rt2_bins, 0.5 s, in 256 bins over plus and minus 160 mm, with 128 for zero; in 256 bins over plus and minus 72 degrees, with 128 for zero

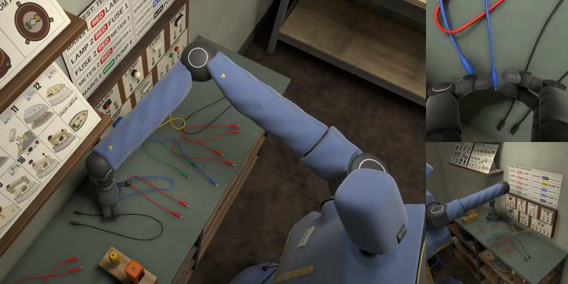R 808 -33 1, 1 1 -100, -57 82 1, 21, tips 0 -22 158, 15 21 159, -15 21 160. Base. Camera 353 367 1489, 12 -47 -87, -92 -37 7

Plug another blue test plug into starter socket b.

0 119 119 132 128 128 144 213 128 127 129 128 128 129 128 128 128 128 128 128
